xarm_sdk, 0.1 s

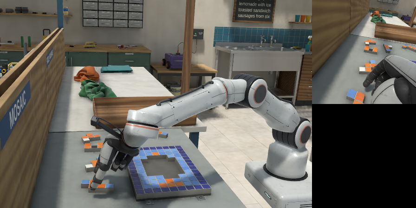R 816 166 48, 45 -6 -89, -11 -99 1, 49, tips 21 18 177, 21 115 178, 9 62 106, -14 57 94, -30 56 85. Base. Camera 818 1122 549, -18 -95 -27, -98 18 4
arm.set_servo_cartesian([816.4, 166.0, 47.8, 179.1, -26.8, -5.9])
arm.set_gripper_position(304)
arm.move_thumb(20.9, 18.2, 176.7)
arm.move_index(20.9, 114.9, 178.2)
arm.move_middle(8.6, 61.6, 105.9)
arm.move_ring(-14.1, 56.9, 94.1)
arm.move_little(-29.7, 55.6, 84.5)
base.move(0.0, 0.0, 0.0)

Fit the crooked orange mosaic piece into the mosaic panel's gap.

arm.set_servo_cartesian([819.1, 163.5, 33.9, 179.0, -26.8, -6.1])
arm.set_gripper_position(305)
arm.move_thumb(20.8, 18.1, 176.7)
arm.move_index(20.9, 115.1, 178.2)
arm.move_middle(8.6, 61.6, 105.7)
arm.move_ring(-14.6, 57.0, 93.7)
arm.move_little(-29.6, 55.6, 84.4)
